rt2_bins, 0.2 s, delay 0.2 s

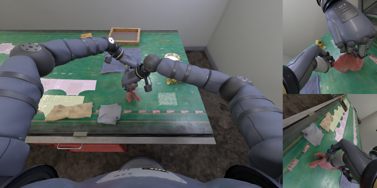R 510 57 992, 17 -2 -98, -1 100 -2, 0, tips 15 42 123, 24 55 125, 6 55 124, -10 43 56, -22 42 51. L 610 53 992, -9 -5 -99, 4 100 -5, 0, tips 15 -43 122, 25 -52 126, 5 -47 122, -10 -42 56, -22 -42 51. Base. Head 0 55. Camera 122 0 1500, 57 0 -82, 0 -100 0

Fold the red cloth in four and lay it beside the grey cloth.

0 132 132 128 128 128 128 255 128 128 128 128 128 128 128 128 128 128 128 128 128 128 128 132 132 128 127 128 128 255 128 128 128 128 128 128 128 128 128 128 128 128 128 128 128 128 128 128 128 128
